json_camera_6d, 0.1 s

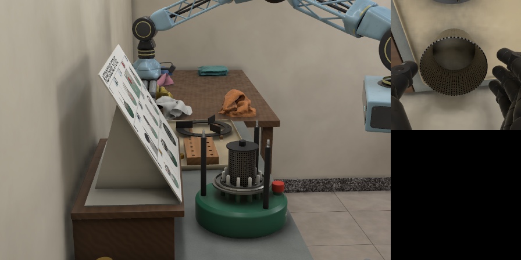R -170 -85 1931, 1 96 27, -10 27 -96, 122, tips 0 -74 176, 30 72 178, 0 72 178, -30 72 178. Base. Camera 1369, 0 -96 -29
{"arm": {"position": [-0.170, -0.085, 1.931], "rotation": [0.995, 0.021, -0.101, -0.103, 0.271, -0.957], "gripper": 0.122, "thumb": [0.000, -0.074, 0.176], "index": [0.030, 0.072, 0.178], "middle": [0.000, 0.072, 0.178], "ring": [-0.030, 0.072, 0.178]}, "base": [0.000, 0.000, 0.000]}

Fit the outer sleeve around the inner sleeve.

{"arm": {"position": [-0.170, -0.072, 1.935], "rotation": [0.995, 0.023, -0.101, -0.103, 0.272, -0.957], "gripper": 0.120, "thumb": [0.000, -0.072, 0.176], "index": [0.030, 0.070, 0.178], "middle": [0.000, 0.070, 0.178], "ring": [-0.030, 0.070, 0.178]}, "base": [0.000, 0.000, 0.000]}
